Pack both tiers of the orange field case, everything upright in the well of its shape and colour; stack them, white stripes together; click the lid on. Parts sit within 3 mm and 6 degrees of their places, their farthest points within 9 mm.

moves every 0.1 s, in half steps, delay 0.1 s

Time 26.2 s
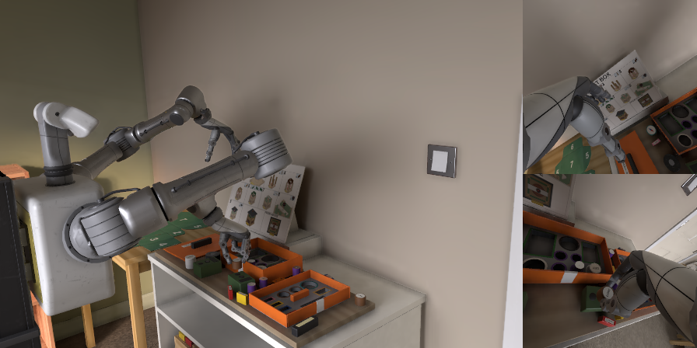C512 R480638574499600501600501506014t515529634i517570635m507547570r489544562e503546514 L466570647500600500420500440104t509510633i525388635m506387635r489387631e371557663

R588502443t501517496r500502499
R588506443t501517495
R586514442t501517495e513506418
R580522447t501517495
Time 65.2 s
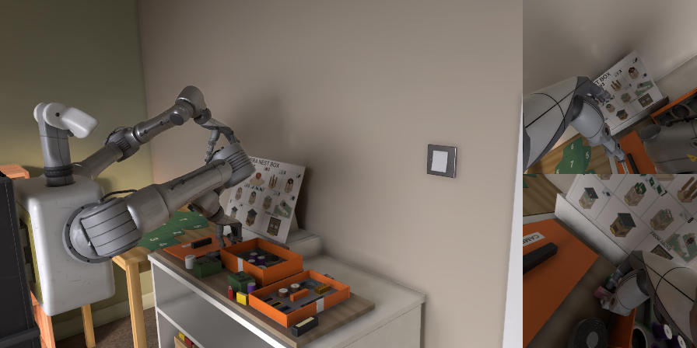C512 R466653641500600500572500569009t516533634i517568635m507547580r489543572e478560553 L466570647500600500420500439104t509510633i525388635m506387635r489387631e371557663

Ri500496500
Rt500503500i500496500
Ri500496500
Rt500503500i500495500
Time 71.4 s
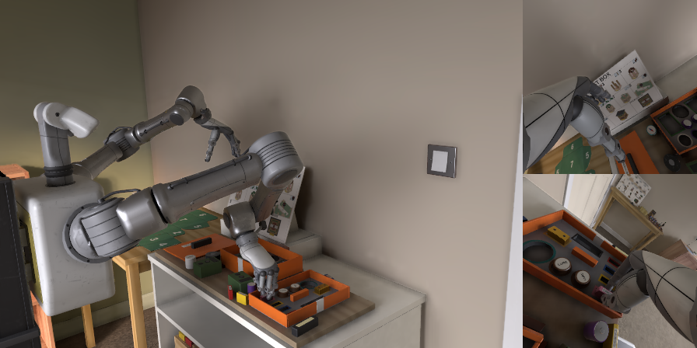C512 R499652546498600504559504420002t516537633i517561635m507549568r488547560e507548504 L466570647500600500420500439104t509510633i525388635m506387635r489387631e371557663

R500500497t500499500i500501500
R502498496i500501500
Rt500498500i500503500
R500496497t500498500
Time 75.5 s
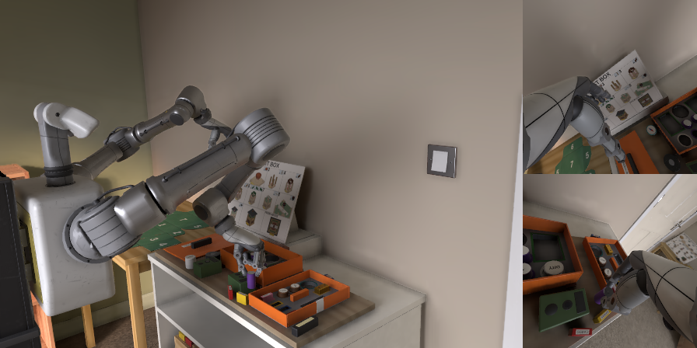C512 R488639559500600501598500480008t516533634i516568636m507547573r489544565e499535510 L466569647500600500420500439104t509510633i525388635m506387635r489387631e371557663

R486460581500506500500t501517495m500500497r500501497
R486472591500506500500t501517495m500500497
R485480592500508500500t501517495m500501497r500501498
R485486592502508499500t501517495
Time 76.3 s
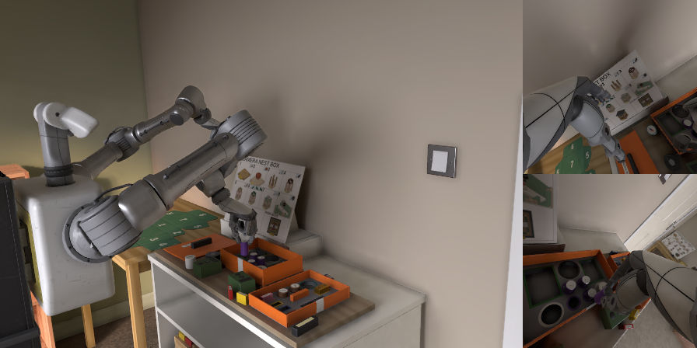C512 R483630598500600500595500470009t516533634i516568636m507548568r489546560e487537534 L466570647500600500420500439104t509510633i525388635m506387635r489387631e371557663

R493542543t501517495i503483494
R498548511t501517495
R501538494t501517495
R501522494t501518495
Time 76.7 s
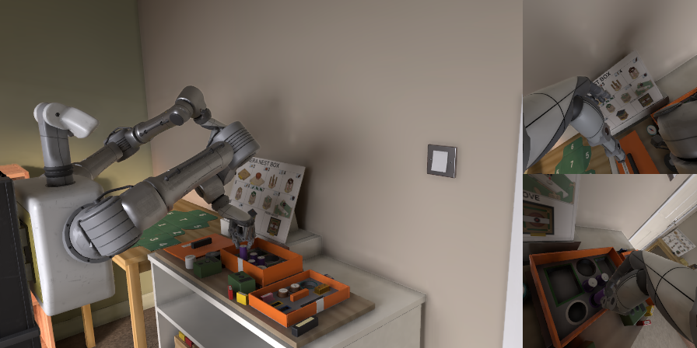C512 R481640606500600500595500468009t516533634i517568635m507548568r489546560e482545544 L466570647500600500420500439104t509510633i525388635m506387635r489387631e371557663

R500510497t501518495
R499504498t501518495
Rt501518495
Rt501518495
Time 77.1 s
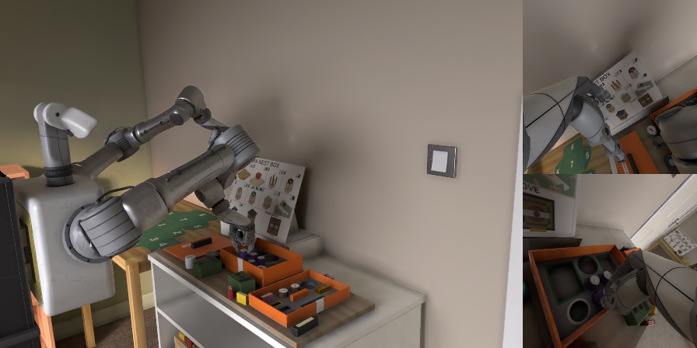C512 R481642606500600501595500468009t516533634i517568635m507548568r489546560e482547545 L466570647500600500420500439104t509510633i525388635m506387635r489387631e371557663

Rt501518495
Rt501518494
Rt501518494
Rt501518494
R499498496t500517495
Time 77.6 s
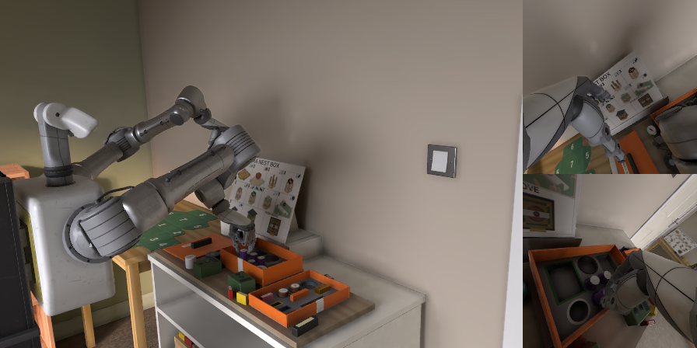C512 R481642606500600501595500468009t516533634i517568635m507548568r489546560e482547545 L466570647500600500420500439104t509510633i525388635m506387635r489387631e371557663

R499500496501500502500t500517495
R499504496t500517495
R500506497t500517495
R500508497t500517495
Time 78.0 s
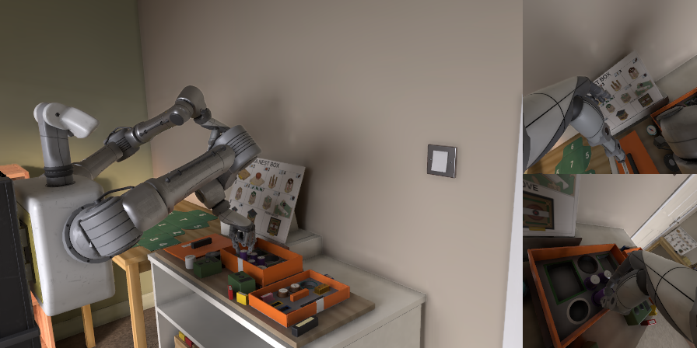C512 R481643606499600501595501468009t516533634i517568635m507548568r489546560e483547545 L466570647500600500420500439104t509510633i525388635m506387635r489387631e371557663

R500508497t500517495
R499506496t500517495
Rt500517495
R499498498t500517495
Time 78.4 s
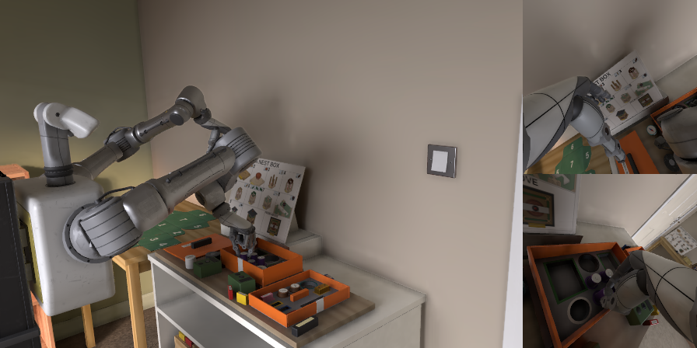C512 R481645606499600501595501468009t516533634i517568635m507548568r489546560e483549545 L466570647500600500420500439104t509510633i525388635m506387635r489387631e371557663

Rt500517495
Rt500517495
R500502497t500517495 L498500497t500497501i500503501m500503500r500504500
R500510497t500517495 L494506499t501493501i500507501m500507500r500507500
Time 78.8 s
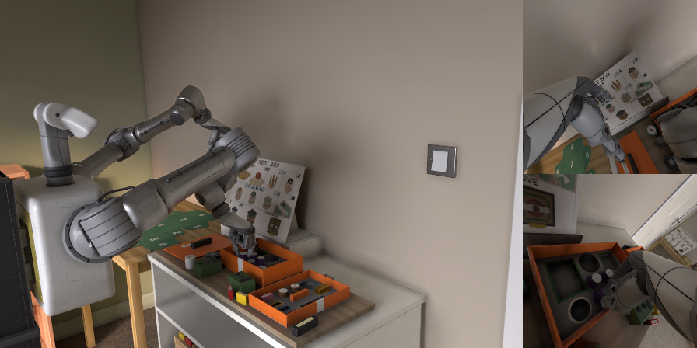C512 R481645606499600501595501468009t516533634i517568635m507548568r489546560e483549545 L466570647500600500420500439104t509510633i525388635m506387635r489387631e371557663

R500514497t500509498i501492498 L483516508t502490500i500510500m500510500r500510500
R500512497t500499500i500499500 L467530520t502490500i500510500m500511500r500510500
R498506497i500501500 L451540532500502500500t502491499i500509499m500511500r500511500
R498502497 L437544543t501491500i500509500m500511500r500511500
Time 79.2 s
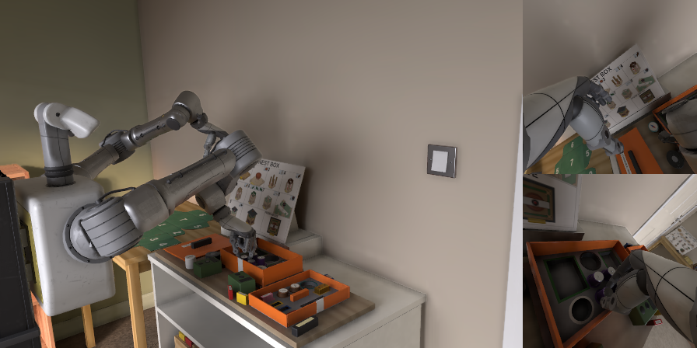C512 R482648606499600501595501468011t515531635i517569636m507548568r489546560e483551546 L461575651500600500420500440083t511498634i525400636m506399635r489399631e366560665

R499500496498500501500t500500499i500501500 L429542549500502500500t502490500i500510500m500511500r500511500
Rt500499500i500501500 L425542550t501495500i500505500m500505500r500505500
R502498496t499495500i500505500m500500501r500500501 L425540550500502500500t501496500i500504500m500505500r500505500
R500496497t499495500m500499506r500498505 L426538551t501496500i500504500m500504500
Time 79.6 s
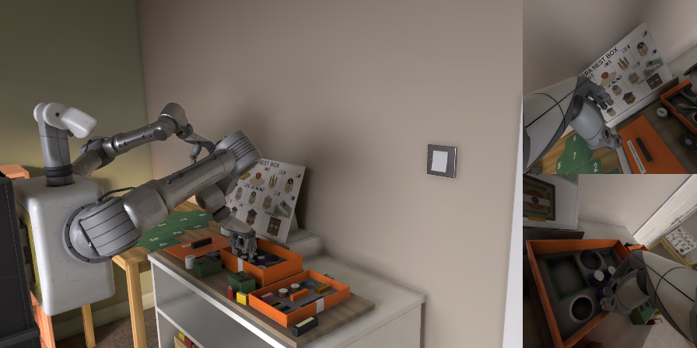C512 R481648606499600500595501468013t515530634i517571636m507548568r489546560e483551546 L445585662500600500419500441062t512489634i525410636m506410635r489410631e346565667

R500488497t500497500i500503500m500498508r500497507 L426534551500502500500t500496500i500502500m500501500r500503500e404496485
R500476497m499499508r500497507 L424534552t501485499i500508499m500504499
R493462498501504502500m499500506r500499506 L422534552500502500500t500499500i500502500m500501500
R480450497501512502500m500500502r500500504 L423534551t500493500i500505500m500503500
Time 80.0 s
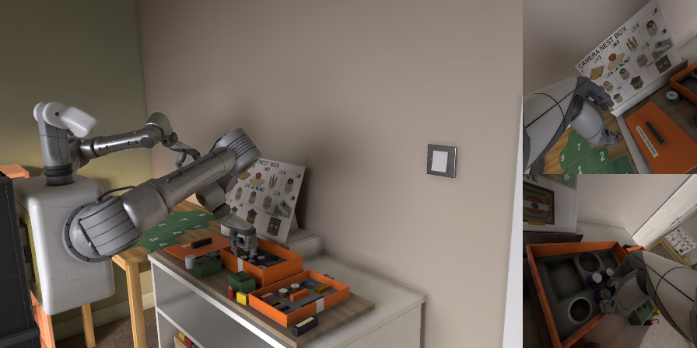C512 R481645606499600500595501468018t515526634i517575636m507546577r489543568e483549545 L429593674501600500418500442048t514479634i525416635m506414635r489413631e324565664

R455452497504528505500t500497500i500503500m500500502 L424532552501502502500t499506500i500498500m500499500
R422472496504548509500t499494500i500506500m500501502r500500501 L423532554t499504500i500498500m500499500
R402496497506560511500t499491500i500509500r500500501 L423532554500502500500
R395516497507564510500t498490500i499511500 L423532554
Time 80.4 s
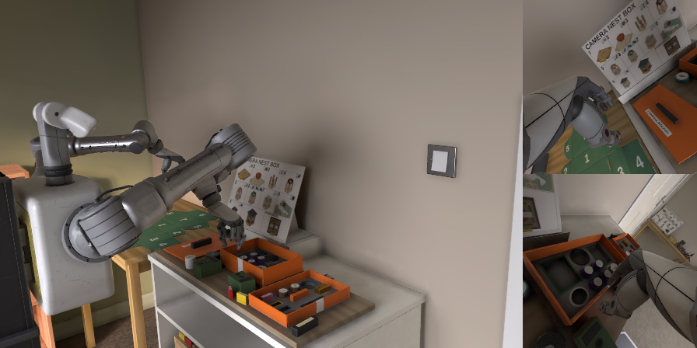C512 R472637606496600504586506449022t514524634i517578636m507547579r489543571e480546547 L415600685500600500418500443051t513482634i525415635m506414635r489413631e306559656

R409528496507556510500t499491500i500509500 L429528549
R436538496505540506500i500506500 L440522540
R463536498504524505500 L456516528500502500500
R483530498 L471510517
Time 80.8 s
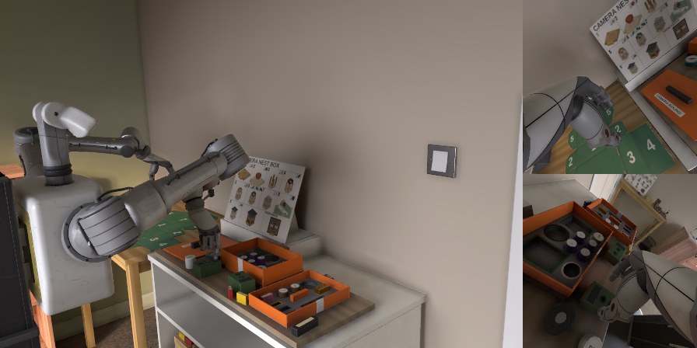C512 R453642606493599511559513420039t512513634i516589636m507547580r489543571e476554553 L399606696501600500417500444054t513484634i525414635m506414635r489413631e296551648

R498518497 L482504509501500502500
R499508496
R499502496
hold
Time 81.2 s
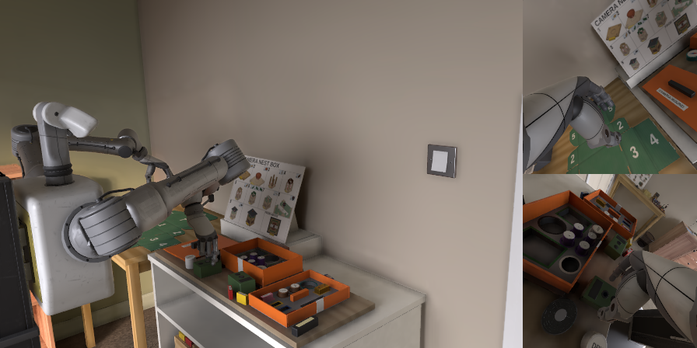C512 R451647606492599512555514418040t512512634i516590636m507547580r489543571e475558554 L395608699500600500417500445054t513484634i525414635m506414635r489413631e294549646

L499498498
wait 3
L499496496
R500498497 L500494493
hold
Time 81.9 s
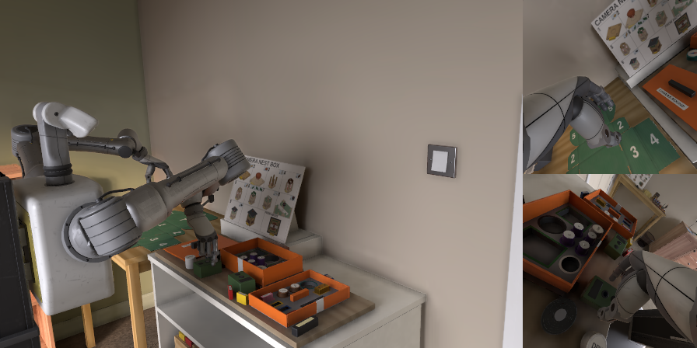C512 R451647606492599512555514418040t512512634i516590636m507547580r489543571e475558554 L395608699500600500417500445054t513484634i525414635m506414635r489413631e294549646

hold
hold
R500508497
R500518497
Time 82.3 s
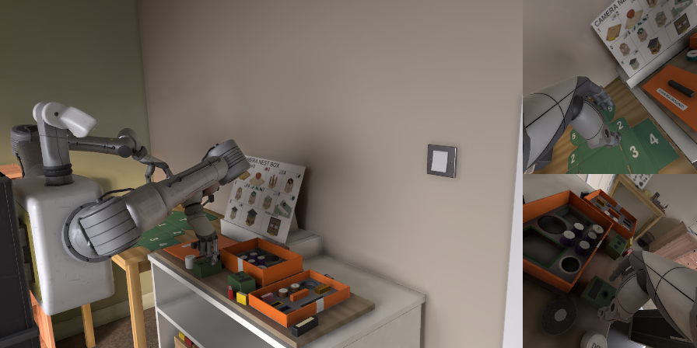C512 R451647606492599512555514418040t512512634i516590636m507547580r489543571e475558554 L395608699500600500417500445054t513484634i525414635m506414635r489413631e294548646

R500520497
R500516497t501503500i500499500
R500510497t501506500i500496500
R500504497t501505500
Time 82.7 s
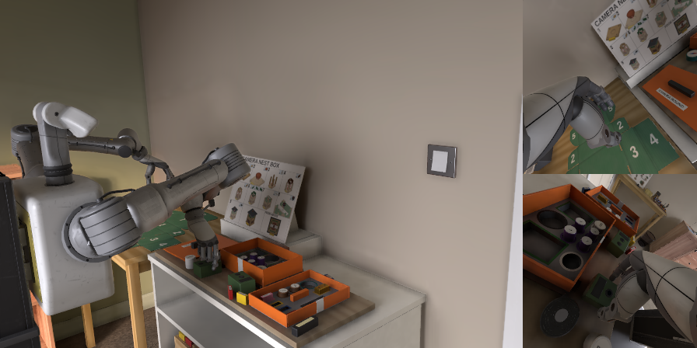C512 R451652606492599512555514418039t513514634i516589636m507547580r489543571e475560555 L395608699500600500417500445054t513484634i525414635m506414635r489413631e294549646

Rt500498500i500496500
Ri500495500
Ri500499500
Rt500509499i500491499m500500499r500500499
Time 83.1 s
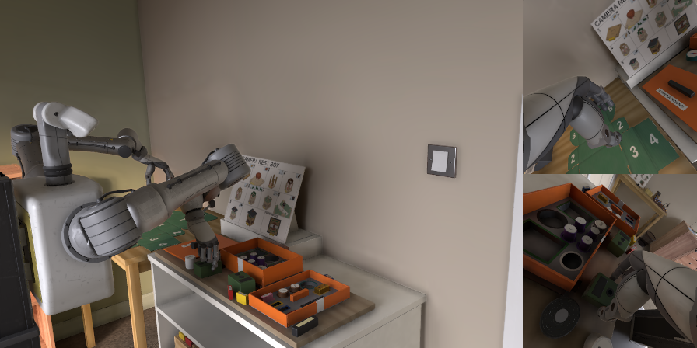C512 R451652606492599512555514418036t512514634i516584636m507547580r489543571e475561555 L395608699500600500417500445054t513484634i525414635m506414635r489413631e294549646

Rt502522497i502480496m500500496r500500497
Rt502529494i503473493
Rt502527495m500500497r500500497
R499496496t502528494i503473493m500500497r500500497
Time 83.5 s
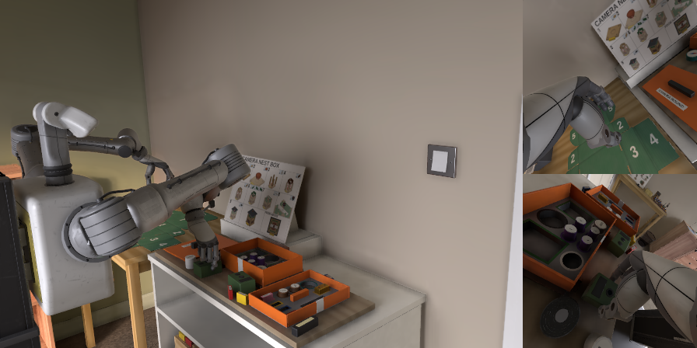C512 R451652606492599512555514418032t513517634i517582635m507547577r489543569e475561555 L395608699500600500417500445054t513484634i525414635m506414635r489413631e294549646

R498484497t502528494m500500497r500500497
R499468498t502528494m500500497r500500497
R500446497t502528494m500500497r500501497
R504426499t502528494m500500497r500501497e496454491
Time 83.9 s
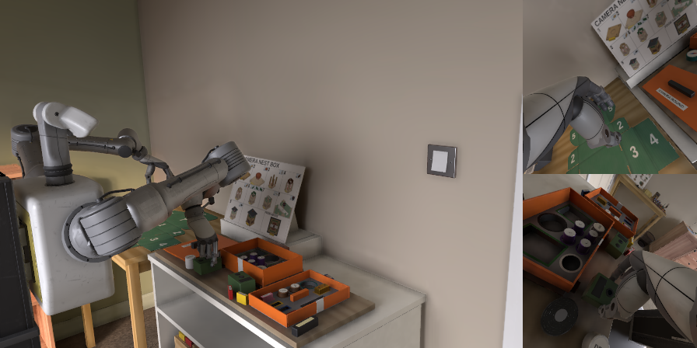C512 R451648606492599512555514418031t513517634i517582635m507548573r489543565e475559555 L395608699500600500417500445054t513484634i525414635m506414635r489413631e294548646

R522420509t502528494m500500497r500501497
R544426522500498500500t502528494m500500497
R571452537t502528494m500501497r500501498
R591478547500496500500t502528494
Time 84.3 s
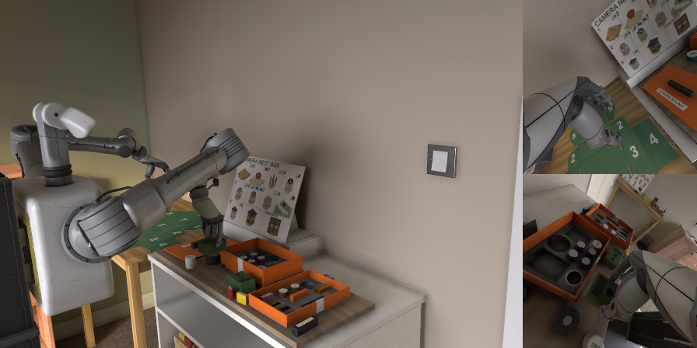C512 R458632610492599512556514418032t513517634i517582635m507548569r489545561e476550552 L395608699500600500417500445054t513484634i525414635m506414635r489413631e294549646

R599494551t502528494r500502499
R598504549502496499500t502528494
R595516549502494499500t502528494
R587528545t502528494
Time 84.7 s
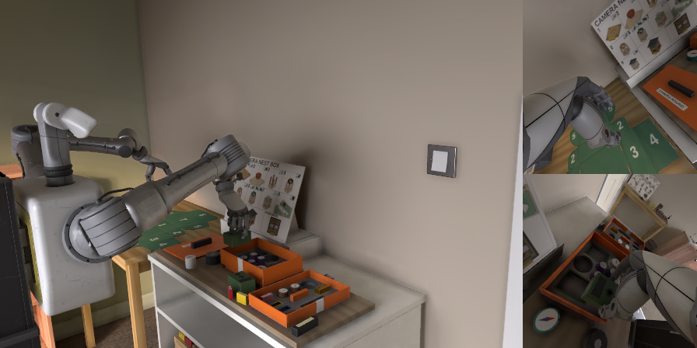C512 R479632621491599511558514420032t513517634i517582635m507549568r489547560e475554554 L395608699500600500417500445054t513484634i525414635m506414635r489413631e294549646

R556544528t502528494
R524554509502498496500t502528494
R504542499t502528494
R498524497t502528494
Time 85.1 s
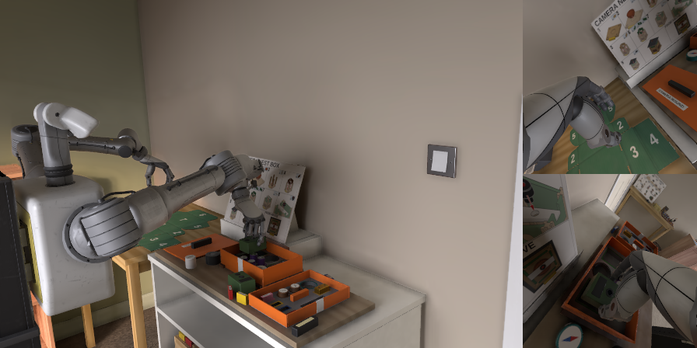C512 R490642627491599510560513421032t513517634i517582635m507549568r489547560e472566558 L395608699500600500417500445054t513484634i525414635m506414635r489413631e294549646

R498512497t502528494
R499504496t502528494
Rt502528494
Rt502528494
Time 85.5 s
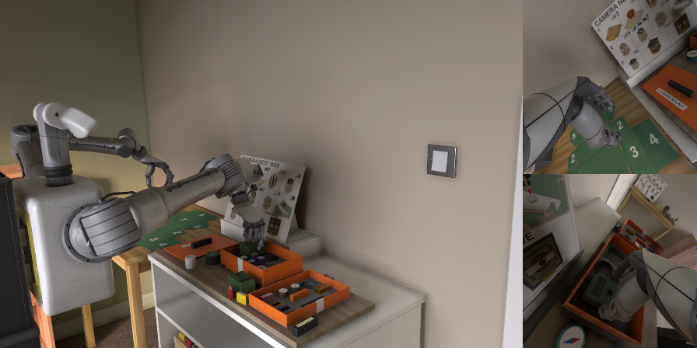C512 R489644627492599511560514421032t513517634i517582635m507549568r489547560e472568559 L395608699500600500417500445054t513484634i525414635m506414635r489413631e294549646

Rt502528494
Rt502528494
R499498496t502528494
R499500496t502528494
R499502496501502502500t502528494
R498502497t502528494
R498504497t502528494
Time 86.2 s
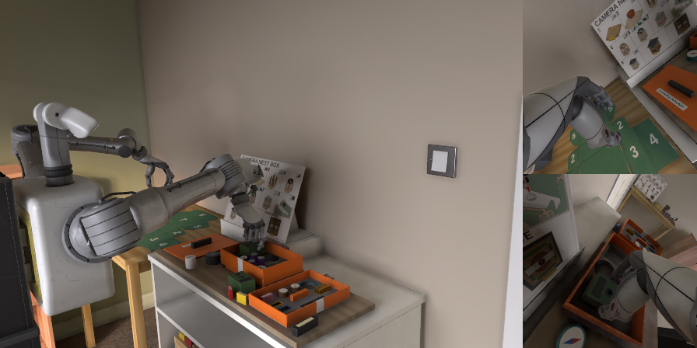C512 R489645627492599511559514421032t513517634i517582635m507549568r489547560e472568559 L395608699500600500417500445054t513484634i525414635m506414635r489413631e294549646

R499506496t502528494
R499508496t502528494
R500508497t502528494
R500506497t502528494
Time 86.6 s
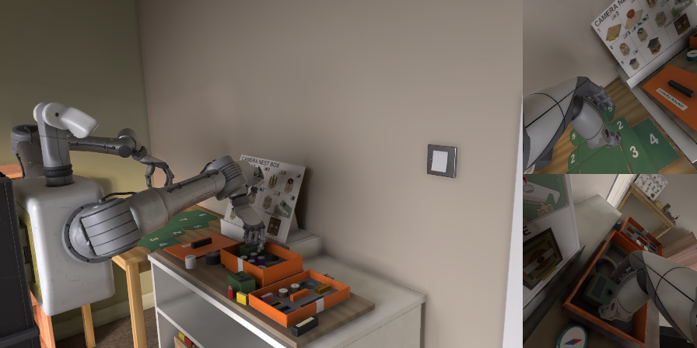C512 R489647627491599511559514421032t513517634i517582635m507549568r489547560e472570559 L395608699500600500417500445054t513484634i525414635m506414635r489413631e294549646

R499502496t502528494
Rt502528494
Rt502528494
Rt502528494
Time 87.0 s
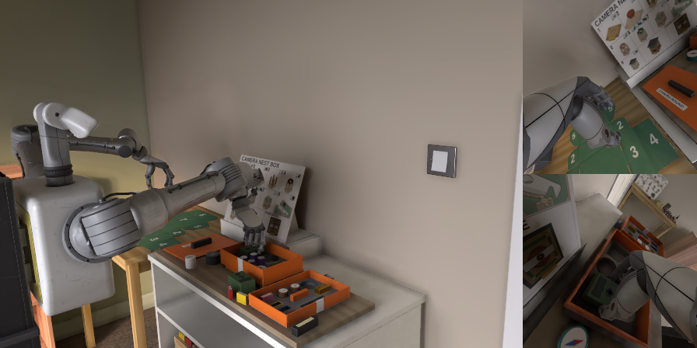C512 R489649627491599511559514421032t513517634i517582635m507549568r489547560e472571559 L395608699500600500417500445054t513484634i525414635m506414635r489413631e294549646

R499500496t502521496i502479496
R499504496t500507499i500493499
R498508497t500499500i500501500
hold
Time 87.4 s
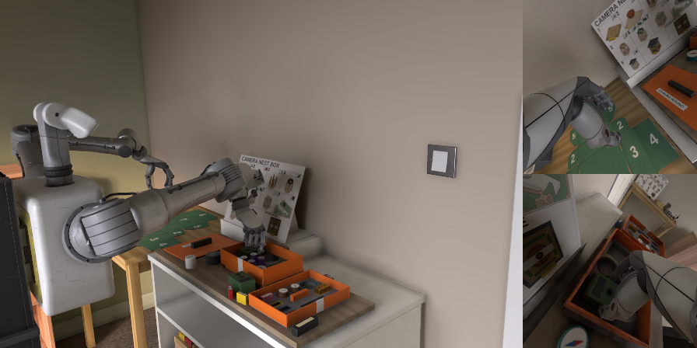C512 R489650627491599511559514421033t513516634i517583635m507549568r489547560e472571559 L395608699500600500417500445054t513484634i525414635m506414635r489413631e294549646

R499500496t500499500
R501498494i501500500
R502498493t499498500i500502500
Rt500496500i500506500m500499504r500499503
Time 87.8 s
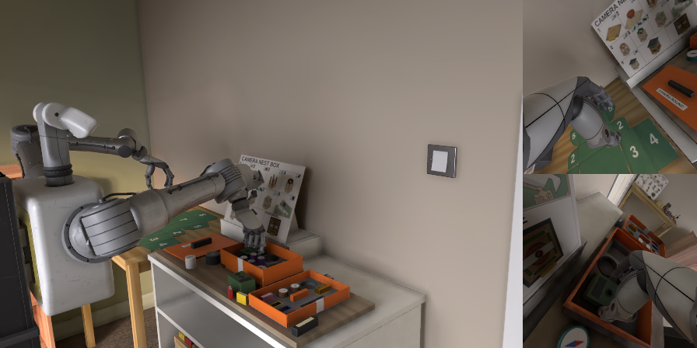C512 R489650626491599511559514421036t513514634i517584635m507549568r489547560e472572559 L395608699500600500417500445054t513484634i525414635m506414635r489413631e294549646

R501496494i499507500m500499506r500497506
R499492496t500499500i499507500m500500506r500497507
R499488496i499503500m500500507r500498507
R499480496t500501500i500499500m500500506
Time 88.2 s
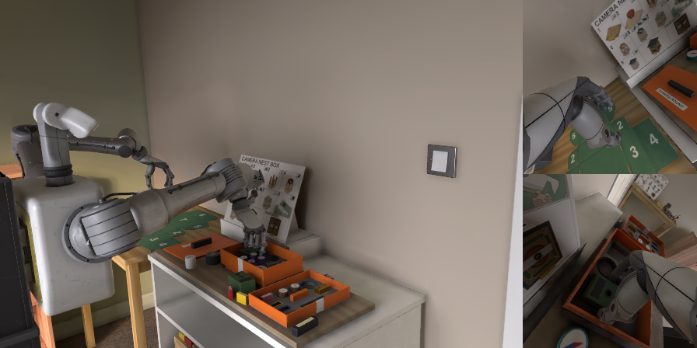C512 R490649626491599511559514421042t512511634i516591635m507548574r489544567e472571559 L395608699500600500417500445054t513484634i525414635m506414635r489413631e294549646

R498470497m500499505r500500503
R485456496499494498500i500498500r500500502
R468448494499486498500
R437456490498472497500t501503500i500495500
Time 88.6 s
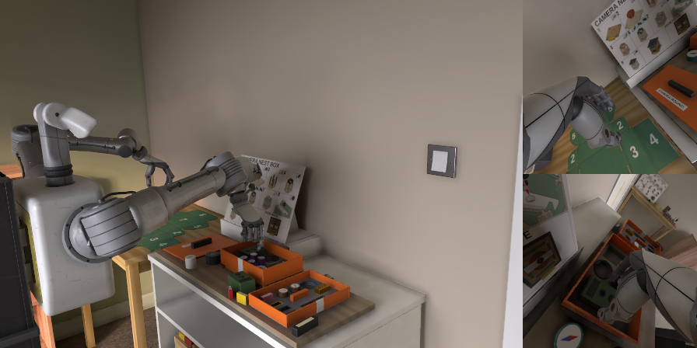C512 R488642626492599511562513423040t512512634i516590635m507547580r489543571e473567558 L395608699500600500417500445054t513484634i525414635m506414635r489413631e294549646

R406474486496458495500t501506500i500495500
R394488485495452494500t501508500i500495500
R392494487494452495500t500501500i500495500
R392500487494452495500t500501500e456468518
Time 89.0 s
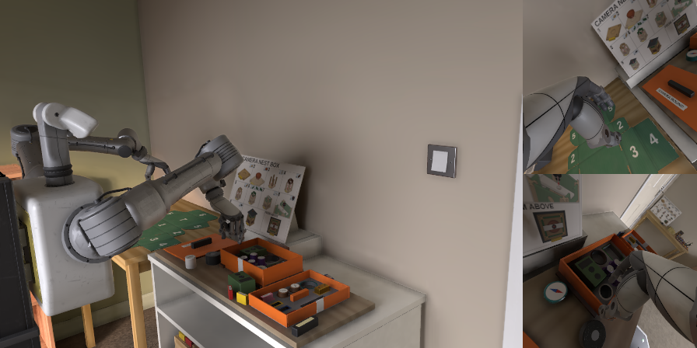C512 R468637624494600506583509445031t513518634i516584635m507547580r489543571e471555557 L395608699500600500417500445054t513484634i525414635m506414635r489413631e294549646

R392504484495452494500t500501500
R391510485498452494500
R396516486498454494500i500496500
R420524488499464496500t500507499i501491499m500500498r500500498e472516519
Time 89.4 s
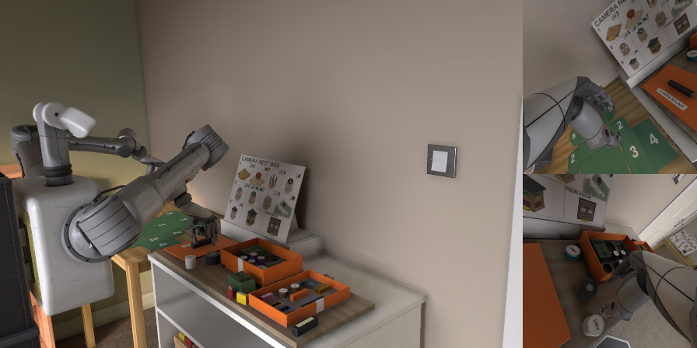C512 R444639621498600501598503478029t513519634i516581635m507547580r489543571e461548561 L395608699500600500417500445054t513484634i525414635m506414635r489413631e294549646

R446530491499476498500t500501500i500499500m500500501r500501500e486536518
R474528495500488500500i500504500m500500501r500500501
R490520497r500500501
R499510496
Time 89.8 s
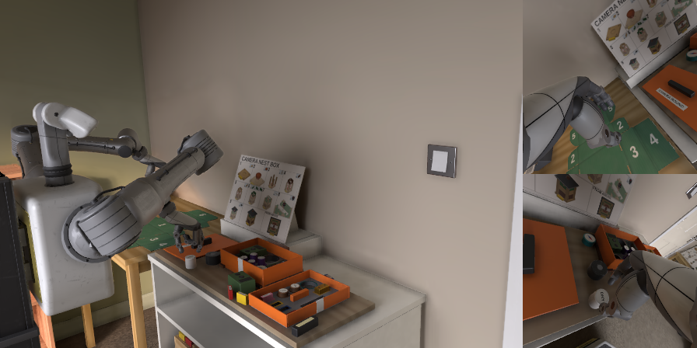C512 R435645620500600500600500494026t514521634i517580635m507547580r489544571e456552564 L395608699500600500417500445054t513484634i525414635m506414635r489413631e294549646

R499504496
hold
hold
hold
R500508500
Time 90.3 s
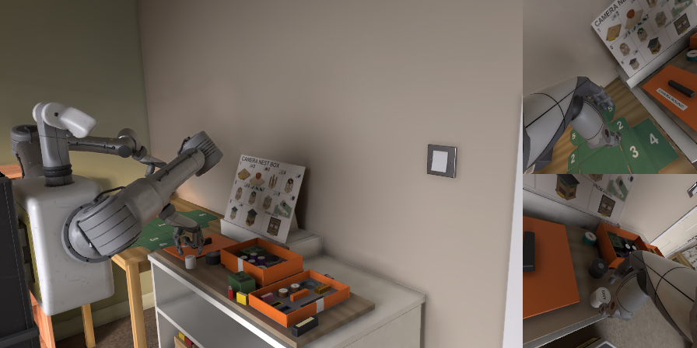C512 R434647620499600500600501493028t514520634i517581635m507547580r489544571e456553565 L395608699500600500417500445054t513484634i525414635m506414635r489413631e294549646

R500516500499500498500
R499520498
R499516498t501503500i500499500e505528504
R500510497t501506500i500496500
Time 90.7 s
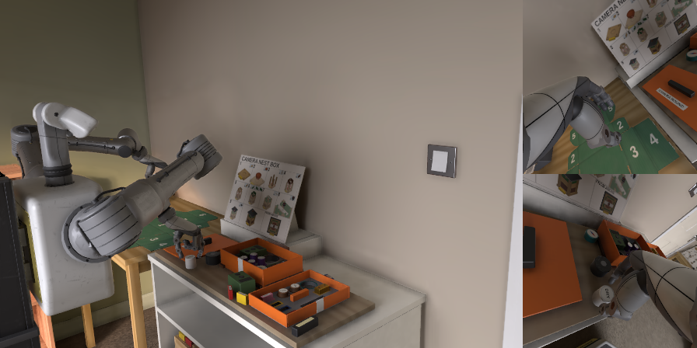C512 R434650620500600500600500494028t514520634i517581635m507547580r489544571e455555566 L395608699500600500417500445054t513484634i525414635m506414635r489413631e294549646

R500504497
Rt501504500i500496500
Rt501504500i500496500
Ri500496500
Rt500499500i499500500
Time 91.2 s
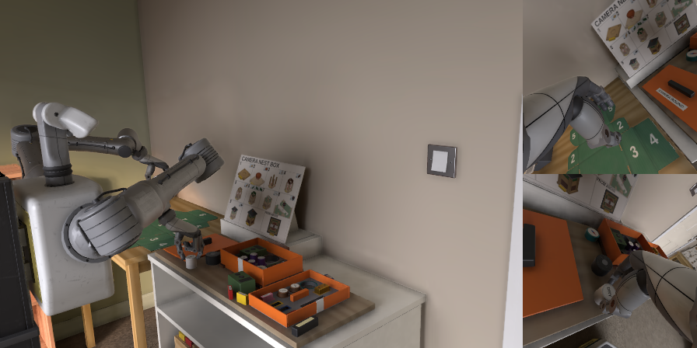C512 R434651620500600500600500493019t515527634i517577635m507547580r489544571e456558566 L395608699500600500417500445054t513484634i525414635m506414635r489413631e294549646

Rt500505499i500494499m500500499r500500499
R500496497t501512497i501488497m500500497r500500497
R500486497t501517496i502483496m500500496r500500497
R500472497t501516496r500500497
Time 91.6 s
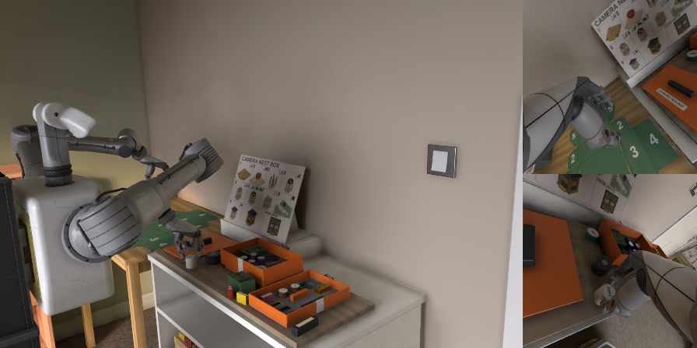C512 R434651620500600500600500493017t515528634i516575635m507547578r489544569e456558566 L395608699500600500417500445054t513484634i525414635m506414635r489413631e294549646

R509452496502502499500t501517496i502484496m500500497r500500497
R521438494500506500500t501517496m500500497r500500497
R544432492500514500500t501517496m500500497r500500497
R570436490500520500500t501517496m500500497r500501497
